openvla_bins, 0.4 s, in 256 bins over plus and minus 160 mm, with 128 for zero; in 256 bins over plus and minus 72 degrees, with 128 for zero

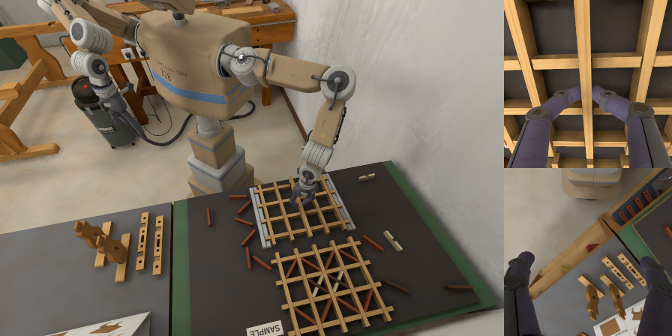R -440 -144 819, 4 61 79, 84 41 -36, 126, tips 0 -74 146, 0 74 147. L 196 146 923, 0 62 79, 98 -16 12, 5, tips 0 10 144, 0 -12 146. Base. Camera 881, -4 -61 -79

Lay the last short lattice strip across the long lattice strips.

128 128 128 128 128 128 255 128 128 128 128 128 128 129 136 139 128 128 128 0 128 128 128 128 128 128 128 128 128
